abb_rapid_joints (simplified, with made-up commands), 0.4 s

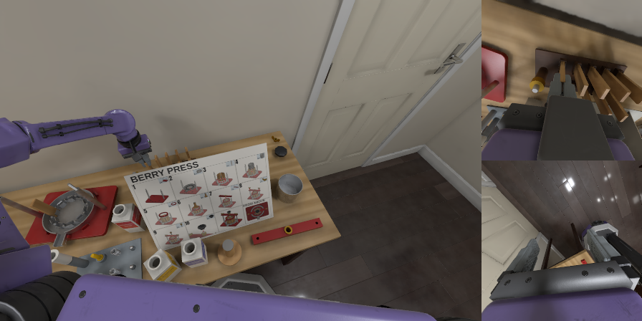R joints 147 68 29 53 -31 -118 -71, 450 -670 353, 0 0 -100, -100 6 0, 94. L joints 115 56 34 86 -52 -67 62, 521 419 103, 0 0 -100, 44 -90 0, 8. Torso joints 796. Base. Head 6 54. Camera 123 7 722, 58 6 -81, 10 -100 0
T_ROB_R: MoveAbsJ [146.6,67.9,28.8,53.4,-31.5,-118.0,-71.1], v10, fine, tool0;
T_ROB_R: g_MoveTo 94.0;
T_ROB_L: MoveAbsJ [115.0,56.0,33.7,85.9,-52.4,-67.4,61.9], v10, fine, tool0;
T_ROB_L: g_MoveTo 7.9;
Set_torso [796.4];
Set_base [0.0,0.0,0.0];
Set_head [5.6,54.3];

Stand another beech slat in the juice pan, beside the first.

T_ROB_R: MoveAbsJ [146.8,68.1,28.8,53.6,-31.6,-118.1,-71.0], v10, fine, tool0;
T_ROB_L: MoveAbsJ [120.9,57.5,32.6,88.2,-50.6,-72.3,63.7], v60, fine, tool0;
T_ROB_L: g_MoveTo 0.0;
